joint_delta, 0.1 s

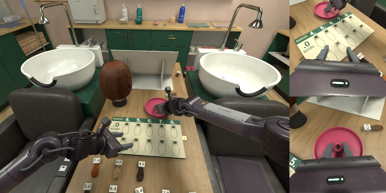R joints 80 17 -106 61 -20 -9 -82, 734 13 22, 64 42 -64, 55 -83 0, 34. L joints -7 53 -7 132 -48 -28 -116, 455 142 71, 59 -49 -64, -64 -77 0, 60. Torso joints 667. Base. Head 8 40. Camera 140 14 588, 76 11 -64, 14 -99 0

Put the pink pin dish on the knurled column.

R536515498534476498525491 L551464461492504425525540 T502 B500500500 E500500
